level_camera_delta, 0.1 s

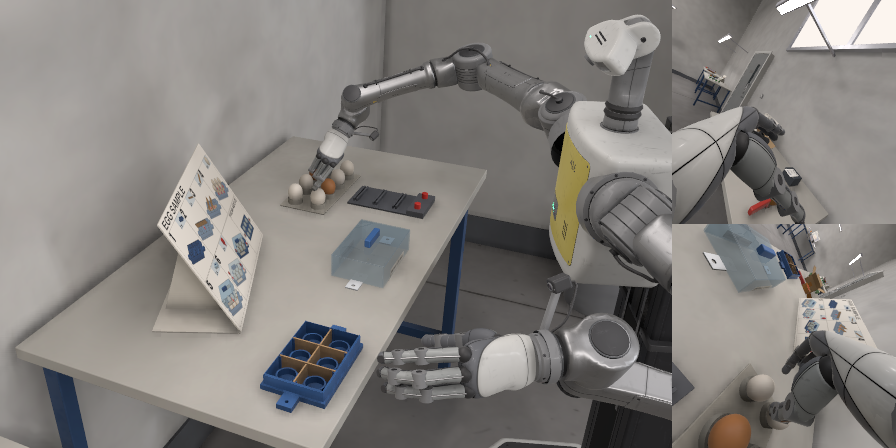R -39 852 1795, -43 90 10, -25 -2 -97, 30, tips 13 19 134, 17 83 135, 7 47 80, -11 44 72. L 100 563 696, -85 26 46, 52 27 81, 104, tips 9 10 133, 25 -112 135, 7 -113 135, -11 -113 131. Base. Camera 936, 0 48 88, 100 -1 0

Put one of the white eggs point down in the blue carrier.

R500504500500500500501t500500500i500500500m500500500r500500500 L500500500m500500500 B500500500
